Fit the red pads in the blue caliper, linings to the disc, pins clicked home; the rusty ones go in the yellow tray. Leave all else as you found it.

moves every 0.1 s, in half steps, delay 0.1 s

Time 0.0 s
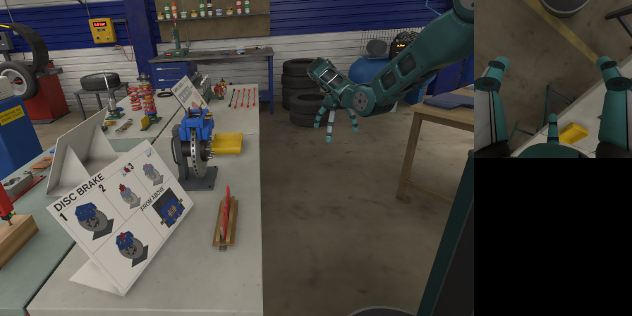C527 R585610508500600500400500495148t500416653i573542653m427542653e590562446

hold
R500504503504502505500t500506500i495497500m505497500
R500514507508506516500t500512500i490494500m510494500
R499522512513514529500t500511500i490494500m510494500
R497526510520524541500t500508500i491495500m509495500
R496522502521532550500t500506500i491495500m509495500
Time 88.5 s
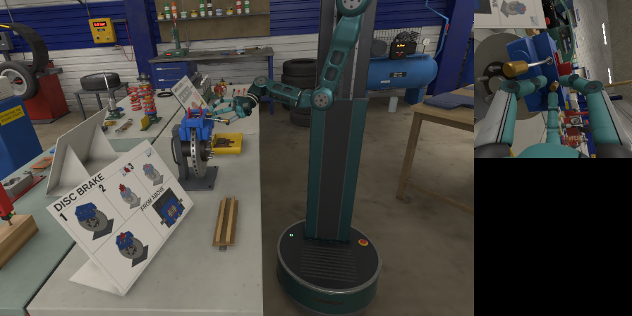C527 R472594533404512475474433570025t500479652i518510652m481511653e583584531

R537502500
R542514503499502502500
R550524506495504506500
R568530497487506511500
R580532478479506512500
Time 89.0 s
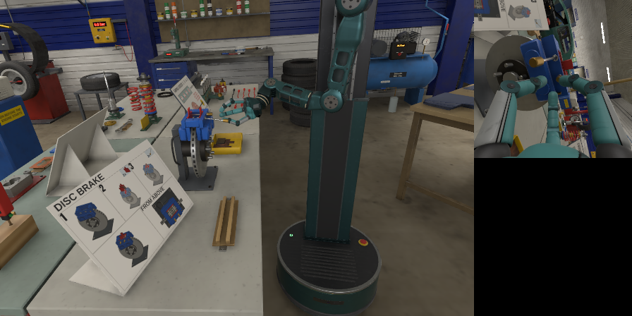C527 R484597534403508477477434572025t500479652i518510652m482511653e595586525

R555518451481514513500
R521502434483522513500
R499496443489520509500
R491496464494512505500
R492498484498506503500
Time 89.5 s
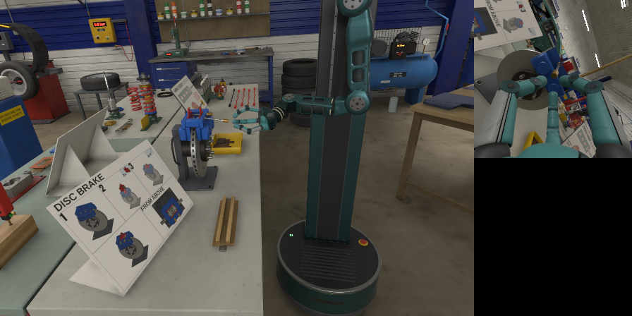C527 R493600522401496491495444583025t500479652i518510652m482511653e611585518

hold
hold
hold
hold
R483496503500498497500t500505500i496498500m505497500
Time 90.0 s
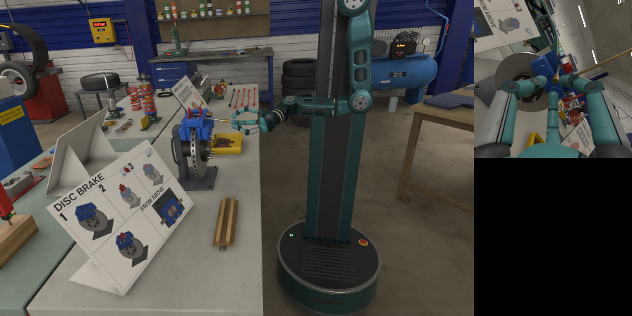C527 R493599521400495492496445583025t500479652i518510652m482511653e611584518

R468492507499496494500
R466492505t500505500i495497500m505497500
R474496501t500505500i495497500m505497500
R486498499t500505500i495497500m505497500
R493498500t500505500i495497500m505497500
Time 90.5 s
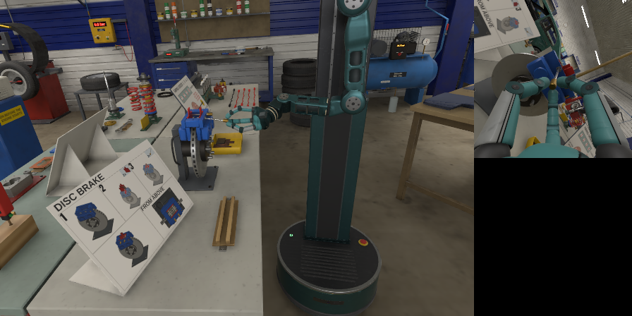C527 R486598522400497491494445583012t500486653i513507653m488507653e605585521

Rt500505497i493496496m508496495
Rt500515491i480489486m520488486
Rt500524484i470483475m530483474
Rt500526483i468482473m532481472
Rt500525484
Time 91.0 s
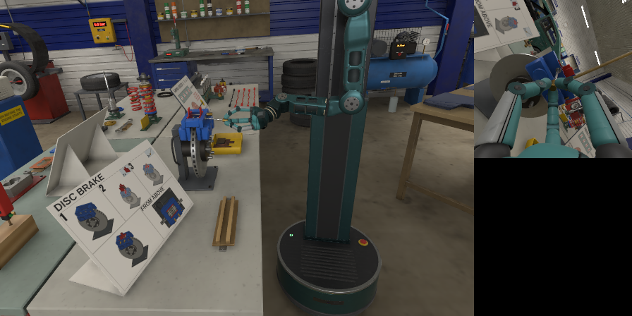C527 R485598522400497491494445583007t500488652i510506652m490506652e604585521

hold
R501500498
R502494497499500492500
R502486497500500483500
R502482497500502483500
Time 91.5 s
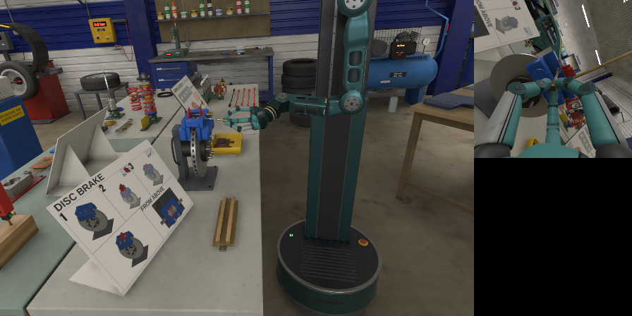C527 R485597521400501491492446584007t500489652i510506652m490506652e604585521

R500484497499502484500
R494490498498500489500
R487492501500500493500
R480496500
R476500500
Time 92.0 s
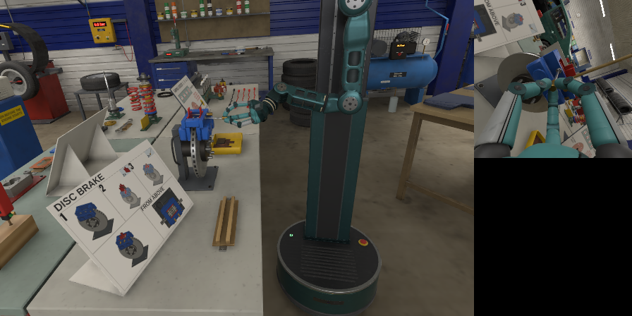C527 R484594521401512492487447584007t500489652i510506652m490506652e601586522

R470500501
R466500503
R460498504
R456500503
R448498504500500500500
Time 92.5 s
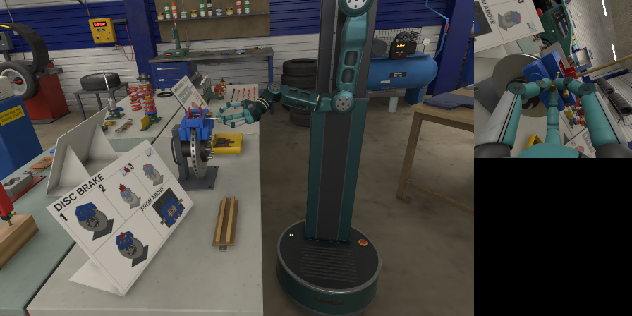C527 R478594521401512492487447584006t500489651i510506651m490506652e594586524

R452502502
R459500502
R466498503
R472500502
R474500501
